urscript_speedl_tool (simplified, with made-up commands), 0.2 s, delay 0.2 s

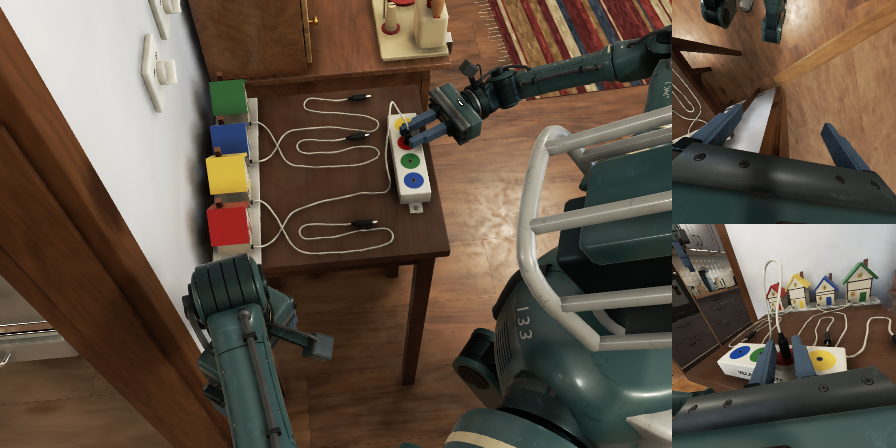R 97 960 797, -88 6 -47, -47 -1 88, 23. L -124 764 279, 0 100 0, -52 0 -85, 110. Base. Camera 1769, -4 84 53, 100 4 0

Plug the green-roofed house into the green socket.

right: speedl(in_tool([0.101, -0.002, -0.049, -0.09, -0.59, 0.10]), a=5)
right: rq_move(197)
left: speedl(in_tool([0.000, 0.000, 0.000, 0.00, 0.00, 0.00]), a=5)
left: rq_move(0)
set_base([0.000, 0.000, 0.00])
